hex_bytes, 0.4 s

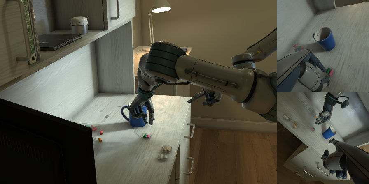R 280 525 1210, 6 99 15, -95 1 33, 0, tips 25 79 94, 27 140 92, 5 29 74, -8 26 69, -19 28 65. L 16 563 1179, 26 96 -13, 67 -27 -69, 2, tips 16 -30 121, 17 -59 121, 6 -36 85, -9 -31 77, -19 -32 70. Camera 1390, -1 35 94, 100 3 0

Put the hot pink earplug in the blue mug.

71D7D6810800800800FFF8008008008008008008008008008008008008008008007EB80F8107488AD4A7F468008008008008008008007FF80C800800800800800800
